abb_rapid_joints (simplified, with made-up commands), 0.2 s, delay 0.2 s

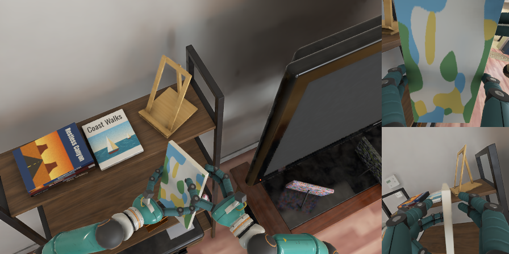R joints 69 41 -18 134 36 -68 153, 463 -11 1317, 75 67 3, 64 -70 -34, 49, tips 0 -34 145, 12 33 147, -12 32 147. L joints 61 49 -15 132 -120 71 -54, 464 50 1211, 64 -69 -33, -70 -70 10, 126, tips 0 78 144, 12 -78 143, -12 -78 143. Torso joints 480. Camera 122 -4 2235, 47 2 -88, 4 -100 0
T_ROB_R: MoveAbsJ [69.1,41.0,-18.4,134.0,36.4,-68.0,153.3], v10, fine, tool0;
T_ROB_R: g_MoveTo 48.9;
T_ROB_R: Set_thumb [0.0,-33.6,145.4];
T_ROB_R: Set_index [11.5,32.7,146.9];
T_ROB_R: Set_middle [-11.5,32.3,146.9];
T_ROB_L: MoveAbsJ [60.8,49.3,-15.3,132.2,-119.8,70.7,-53.5], v10, fine, tool0;
T_ROB_L: g_MoveTo 126.1;
T_ROB_L: Set_thumb [0.0,77.9,143.5];
T_ROB_L: Set_index [11.5,-78.3,143.4];
T_ROB_L: Set_middle [-11.5,-78.3,143.4];
Set_torso [480.1];

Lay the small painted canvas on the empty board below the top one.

T_ROB_R: MoveAbsJ [67.9,40.0,-15.4,135.9,37.7,-70.5,151.7], v60, fine, tool0;
T_ROB_R: g_MoveTo 49.2;
T_ROB_R: Set_thumb [0.0,-33.7,145.2];
T_ROB_R: Set_index [11.5,33.0,146.8];
T_ROB_R: Set_middle [-11.5,32.6,146.8];
T_ROB_L: MoveAbsJ [61.0,49.4,-15.2,132.3,-119.8,70.8,-53.5], v10, fine, tool0;
T_ROB_L: g_MoveTo 124.2;
T_ROB_L: Set_thumb [0.0,56.4,150.0];
T_ROB_L: Set_index [11.5,-62.6,148.9];
T_ROB_L: Set_middle [-11.5,-62.7,149.0];
